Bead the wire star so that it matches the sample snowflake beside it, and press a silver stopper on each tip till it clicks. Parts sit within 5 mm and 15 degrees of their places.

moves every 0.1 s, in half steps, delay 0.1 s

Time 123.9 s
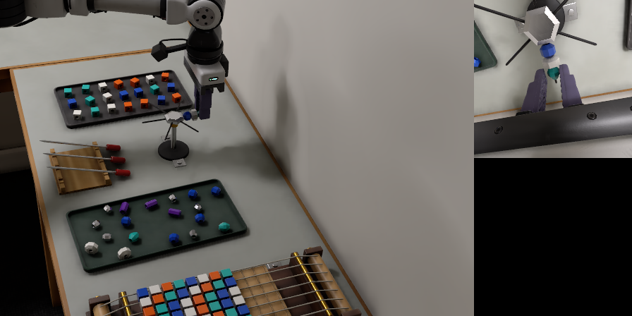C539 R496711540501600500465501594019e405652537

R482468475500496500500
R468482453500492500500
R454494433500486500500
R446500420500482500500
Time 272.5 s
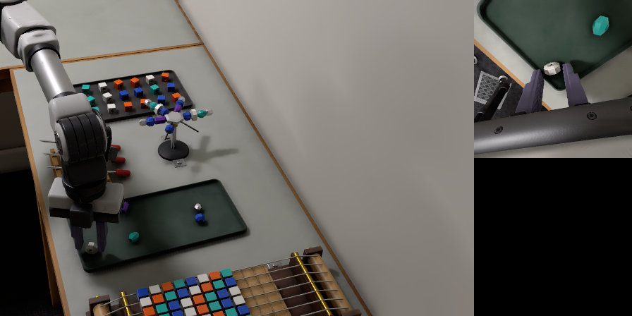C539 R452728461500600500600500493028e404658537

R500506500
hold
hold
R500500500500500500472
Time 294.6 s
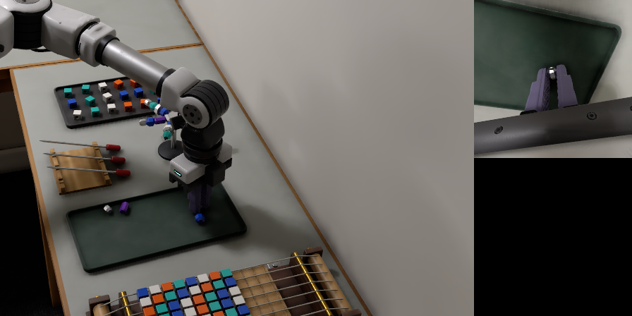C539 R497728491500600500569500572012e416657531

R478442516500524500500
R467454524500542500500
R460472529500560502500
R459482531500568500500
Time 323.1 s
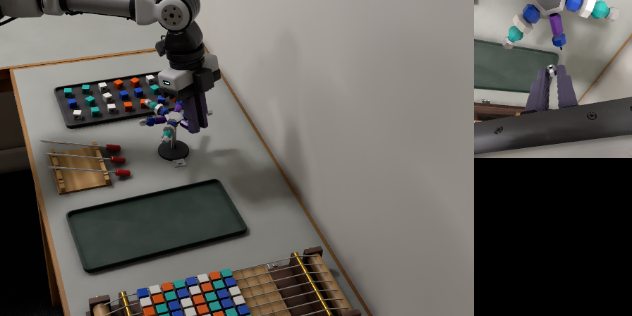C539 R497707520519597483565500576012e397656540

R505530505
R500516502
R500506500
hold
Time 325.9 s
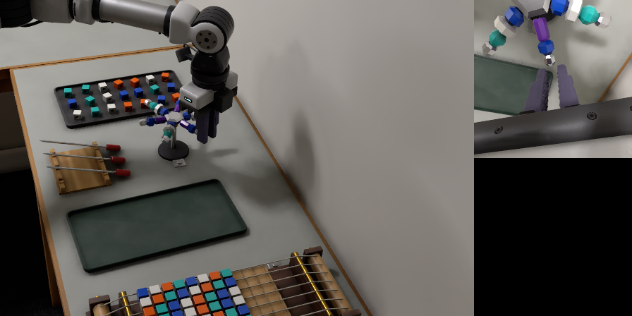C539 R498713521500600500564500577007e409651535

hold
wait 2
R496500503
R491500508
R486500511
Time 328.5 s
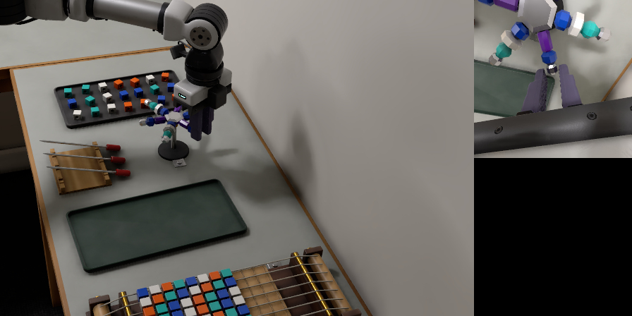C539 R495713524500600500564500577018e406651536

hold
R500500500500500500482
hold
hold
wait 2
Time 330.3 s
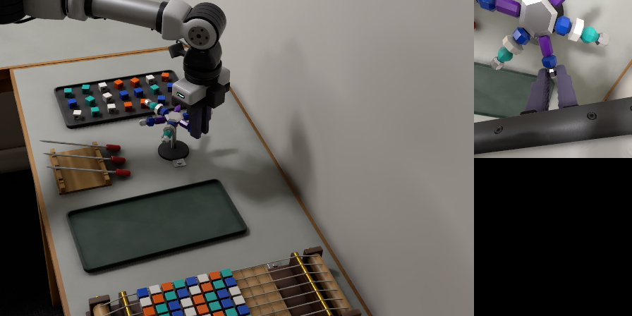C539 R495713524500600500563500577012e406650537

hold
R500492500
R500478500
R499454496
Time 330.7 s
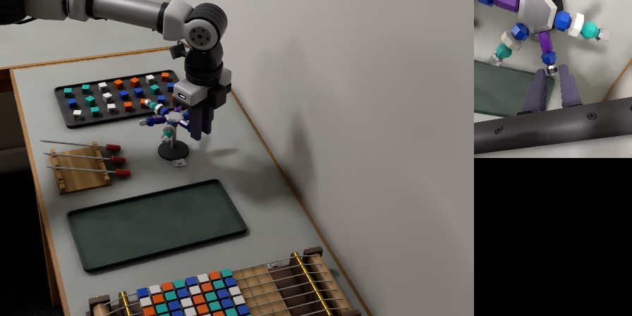C539 R496712523500600500564500577018e406650536

R500428488
R501416469500500500540
R501420445500500500540e513468492
R501432433500500500540e516472489
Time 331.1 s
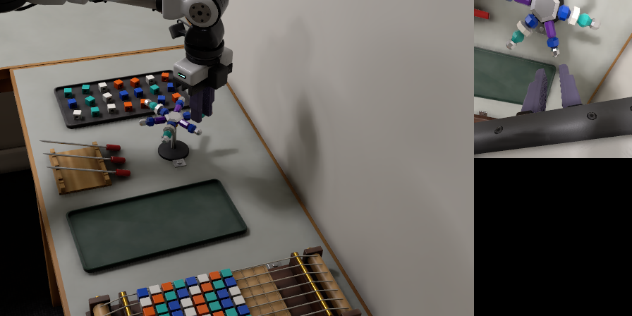C539 R495698520500600500563500577018e406643536

R500446437500500500540
R500460449500500502540
R500472465498500502540
R501486482498500500540
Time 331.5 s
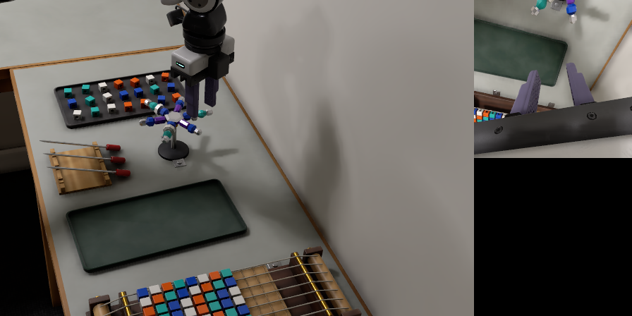C539 R495686507500600500563500577044e410637533

R501494494500500500540
R500500500500500500540
R500502500500500500534
hold
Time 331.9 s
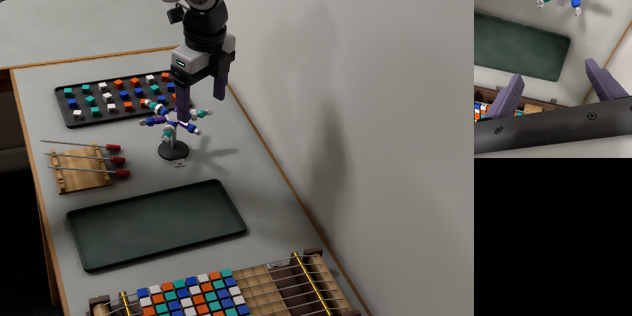C539 R495684505500600500563500577091e410636532

hold
hold
hold
hold
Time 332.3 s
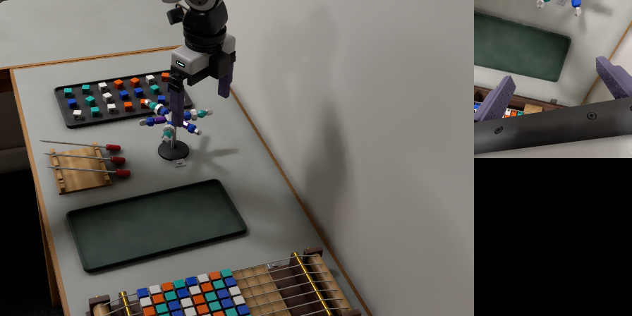C539 R495684505500600500563500577110e410636532

hold
hold
hold
hold
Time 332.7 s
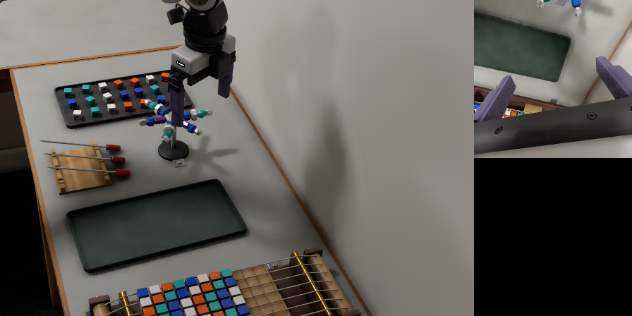C539 R495684505500600500563500577110e410636532

hold
hold
hold
hold
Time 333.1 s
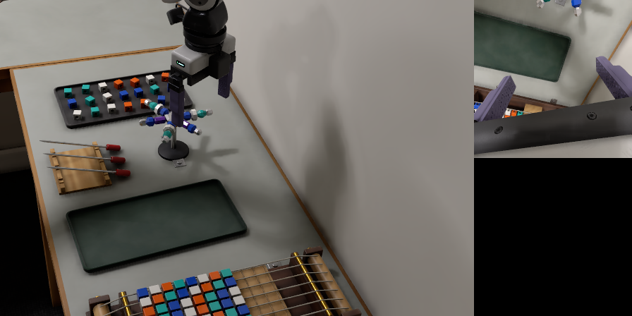C539 R495684505500600500563500577110e410636532

done
